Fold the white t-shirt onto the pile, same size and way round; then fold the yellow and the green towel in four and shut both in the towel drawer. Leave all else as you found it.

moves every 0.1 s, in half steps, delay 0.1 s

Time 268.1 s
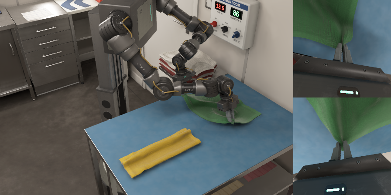C535 R598769574524595482583489554011e507719579 L542769638511598482418499443006e575695695

R490460487503506489500 L510468482505512497500e519436454
R489460486502506487500 L510466482505512497500e515436456
R487456482502506487500 L510462482505512497500e513434457
R486456481503508489500 L509462485507512496500e511430456
R484454482503508489500 L509460485504512495500e507428458
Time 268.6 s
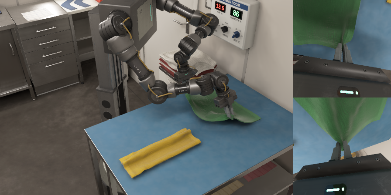C535 R594757569535592483584478549011e500724578 L545760633512598485412504453006e580674680

R483454480504506488500 L509460485504510495500e505430462
R482454478503506486500 L509458485505510497500e502428466
R480456479502506487500 L509458485507512496500e496428463
R480456479502508487500 L509460485506512494500e495428465
R479456480503506489500 L508460486504512495500e493426469
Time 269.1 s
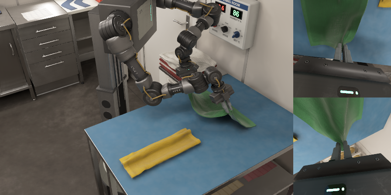C535 R590746564543589483584468544011e495726580 L547750629515598488408509462006e580659673

R479458480503506489500 L509460488505512497500e492428475
R478462479503506489500 L508464490505512497500e489432474
R478466479502508487500 L507466489504510495500e486448478
R476468480503508486500 L507466489504510495500e488460484
R473470479505510490500 L507468489504512495500
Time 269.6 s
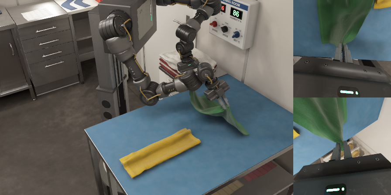C535 R584735558552583482582456537011e491730585 L550739626518598491405515473006e577640665

R473472479506510491500 L510470489504512495500
R471474480506512491500 L511472491504512495500
R470474478507512493500 L510472494506512494500
R469474479507512493500 L510472494506512494500
R468476478507512493500 L512472493504512495500
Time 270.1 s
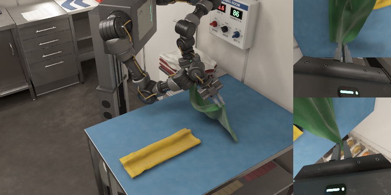C535 R577728553557580482581448527010e491731591 L552732623522597493404520483006e575634663

R467478476506512491500 L512474493504512495500
R467478476507512493500e494496513 L513474494504512495500
R464478475507512493500e490498504 L514474496504512495500e495468499
R461478475506512494500e489502497 L515474498504512495500e490462499
R460482473506512491500e491506496 L513476499504512495500e487460498
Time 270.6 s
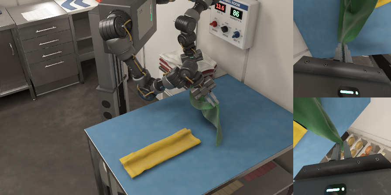C535 R567722546561577482579440513010e490730596 L556725622525597494403525496006e573625663

R460482473506512491500e489506493 L512476497504514495500e487462498
R458484474507512493500e490504492 L513478499504514495500e490470499
R457484472507512493500e494502494 L516478500504512495500
R457486472507512493500e501500502 L516478500504512495500
R461488475507512493500e498502497 L513480499504512495500
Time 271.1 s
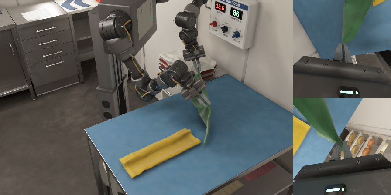C535 R556717539565574480575434500010e489731596 L560719621529596494405529508006e571617663

R475492485504508495500 L507488500
L503496501502502499500
hold
hold
hold
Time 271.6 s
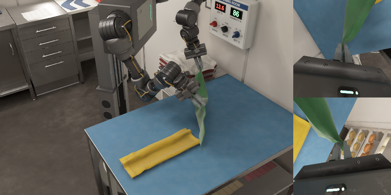C535 R551716536566572479573432495010e488731595 L561716621530595495406531513006e571616664

hold
hold
hold
hold
hold
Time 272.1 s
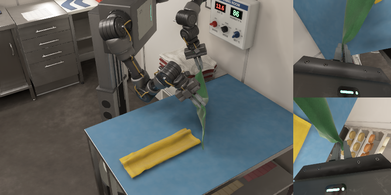C535 R552716536566572479573432495010e488731595 L561717621530595495406531513006e571616664

hold
hold
hold
hold
hold
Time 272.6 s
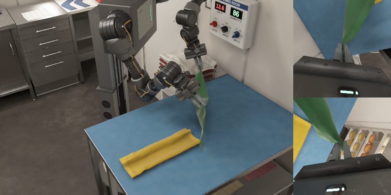C535 R552716536566572479573432495010e488731595 L561717621530595495406531513006e571616664

hold
hold
hold
hold
hold
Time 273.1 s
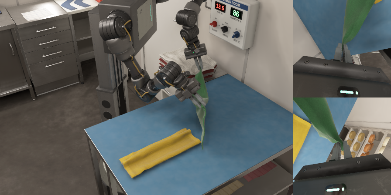C535 R552716536566572479573432495010e488731595 L561717621530595495406531513006e571616664

hold
hold
hold
hold
hold
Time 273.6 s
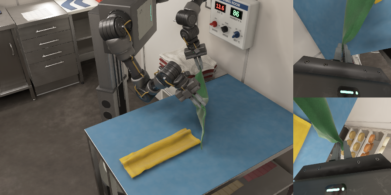C535 R552716536566572479573432495010e488731595 L561717621530595495406531513006e571616664

hold
hold
hold
hold
hold
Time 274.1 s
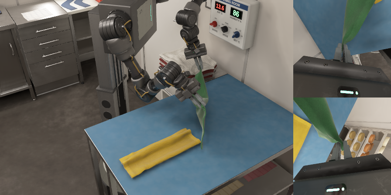C535 R552716536566572479573432495010e488731595 L561717621530595495406531513006e571616664

hold
hold
hold
hold
hold
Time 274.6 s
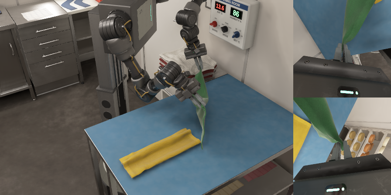C535 R552716536566572479573432495010e488731595 L561717621530595495406531513006e571616664

hold
hold
hold
hold
hold
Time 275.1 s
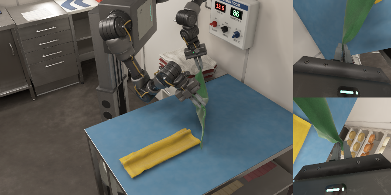C535 R552716536566572479573432495010e488731595 L561717621530595495406531513006e571616664

hold
hold
hold
R500494500 L500494500
R500482500e498484497 L500482500e500482500
R500468500e497466499 L500468500e500468500
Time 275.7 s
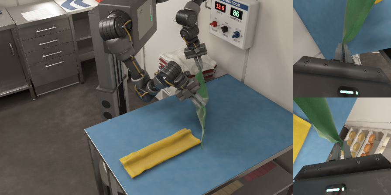C535 R552715536566572479573432495010e488731595 L561716621530595495406531513006e571615664

R498462501e498460504 L498462501e501462497
R498470501e499468503 L498470501e499472498
Re501484502
hold
hold
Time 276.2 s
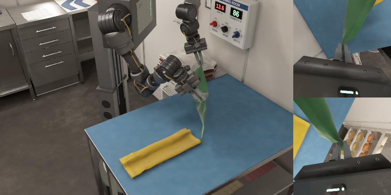C535 R551708536566572479573432495010e488724595 L561709621530595495406531513006e571608663

R500498500 L500498500
hold
hold
hold
Re491504489
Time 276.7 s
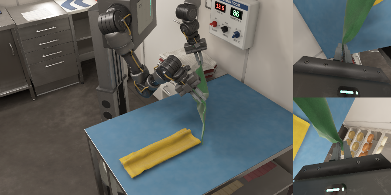C535 R551708536566572479573432495010e488724595 L561709621530595495406531513006e571608663

Re485506479
hold
hold
hold
hold
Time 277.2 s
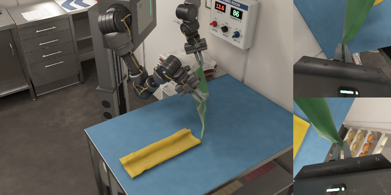C535 R551708536566572479573432495010e486725593 L561709621530595495406531513006e571608664

hold
hold
hold
B495500496
B485500489
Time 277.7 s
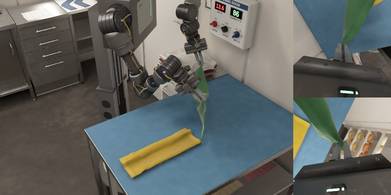C535 R551709536566572479573432495010e485725593 L561709621530595495406531513006e570608663

B472500480
B462501472
R485494503 B452502464
B445502459
B440502458
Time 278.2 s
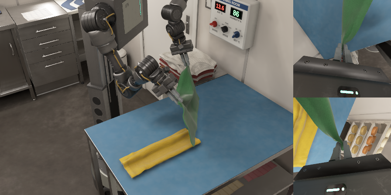C535 R515709535563572471572432487010e457725599 L534709618529595491408531524006e549608660

R501498502 L501500502 B437503455
B436503453
B437503455
B441502459
B447502463
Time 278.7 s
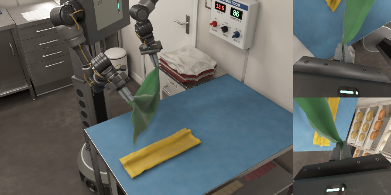C535 R465708541558572462569432475010e422725612 L498709620528595487413531538006e522608658

B455502467
R508502499 B464501474
B474501483
R508502499 L506502499 B486501490
hold
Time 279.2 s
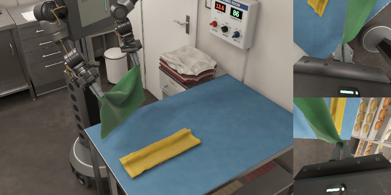C535 R434708551553572456566432469010e395725627 L474709626527595484417531547006e499608661

hold
L508502496
L503500500
hold
hold
